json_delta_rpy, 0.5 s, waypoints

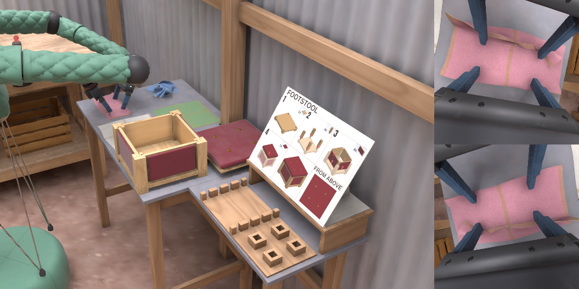R 608 144 17, 42 -1 -91, -2 -100 0, 110. L 678 143 16, -43 0 -91, 1 100 0, 110. Base. Camera 43 -1941 1103, 42 74 -53, 87 -49 1

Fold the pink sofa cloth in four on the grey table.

{"right": {"position": {"x": -3.6, "y": -0.5, "z": -0.5}, "rotation": {"roll": -0.1, "pitch": 0.1, "yaw": 0.1}}, "left": {"position": {"x": -1.3, "y": 0.8, "z": -4.6}, "rotation": {"roll": 0.1, "pitch": 0.0, "yaw": -0.1}}, "base": {"forward": -0.2, "left": 0.0, "turn_left": 0.0}}
